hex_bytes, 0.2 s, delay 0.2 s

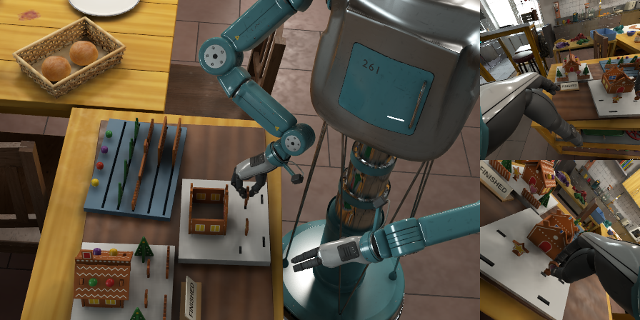R 140 1532 1279, -1 100 0, -100 -1 0, 2, tips 15 38 124, 21 54 126, 4 55 125. L 286 1382 985, -20 87 46, 92 1 39, 96, tips 15 12 123, 21 -106 124, 4 -106 125. Base. Camera 1624, 6 74 67, 100 -8 0

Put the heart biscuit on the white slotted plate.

80280283D8087EB809FFF800800800800800800800800800800800800800800800000800800800800800800800800800800800800
